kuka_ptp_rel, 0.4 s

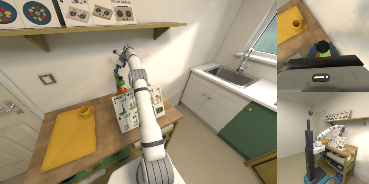R joints 15 54 35 34 82 -77, 816 -71 321, 29 50 -82, 87 -50 0, 41. Torso joints 564. Base. Camera 1 111 726, 69 -35 -63, -46 -89 0

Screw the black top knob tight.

PTP_REL {A1 -2.39, A2 -11.80, A3 22.34, A4 -4.57, A5 -24.08, A6 20.15}
GRIP(36.6)
